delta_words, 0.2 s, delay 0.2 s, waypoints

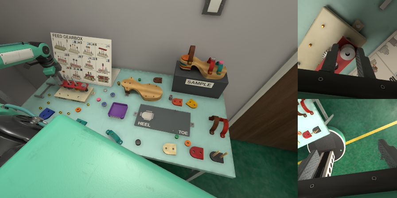R 569 137 130, 0 100 0, 89 0 -46, 110. L -538 581 596, 0 100 0, -27 0 96, 33. Base. Head 27 52. Camera 660, 0 79 61, 100 0 0

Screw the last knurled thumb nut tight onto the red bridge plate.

R right 0 tipaway 0 L right 0 ccw 52 B500500500 E496500
